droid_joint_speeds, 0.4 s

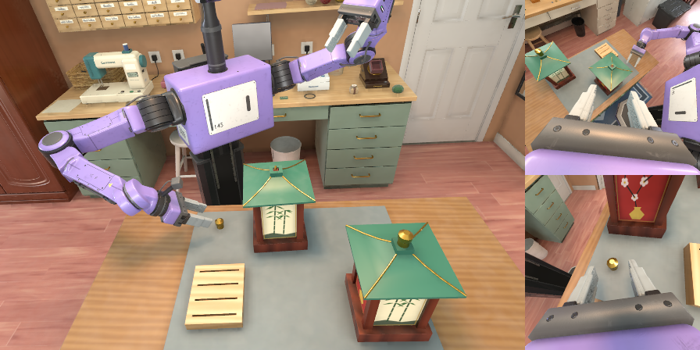R joints 121 100 49 126 106 69 -87, 367 -244 80, 12 76 -64, 99 -15 0, 56. L joints 115 46 117 79 88 120 -66, 451 158 489, 12 -70 -71, -99 -17 0, 56. Torso joints 740. Base. Camera 1050 -403 733, -70 37 -61, 51 86 -7

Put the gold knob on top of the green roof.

[0.00, 0.00, -0.01, 0.00, 0.00, -0.01, 0.00, 0.40, 0.00, 0.00, 0.00, 0.00, 0.00, 0.00, 0.00, 0.40, 0.000, 0.000, 0.000, 0.000]
